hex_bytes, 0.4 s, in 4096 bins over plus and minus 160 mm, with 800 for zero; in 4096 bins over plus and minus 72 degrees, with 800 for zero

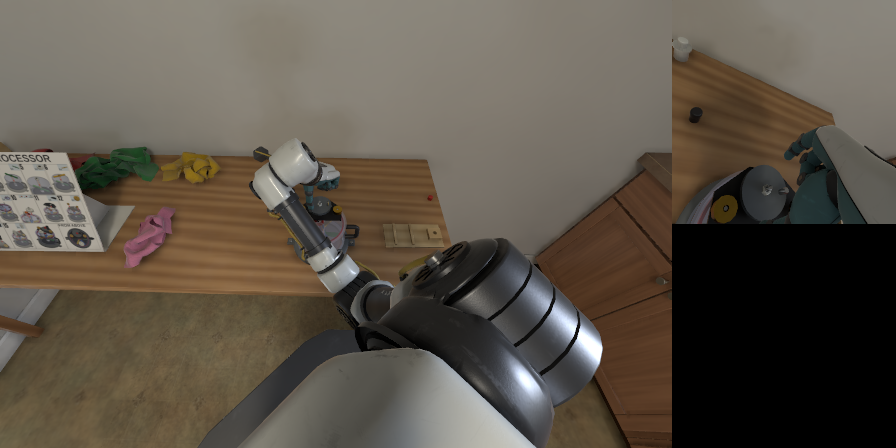R -49 516 494, 0 100 0, 42 0 91, 50, tips 14 2 124, 15 92 125, 6 44 68, -10 42 60, -22 40 54. Base. Head -43 53. Camera 690, 0 80 61, 100 0 0

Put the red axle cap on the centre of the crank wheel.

8018057A98008008007A18008008008007F38008007F882A8017F182B7FF801812800800800800800
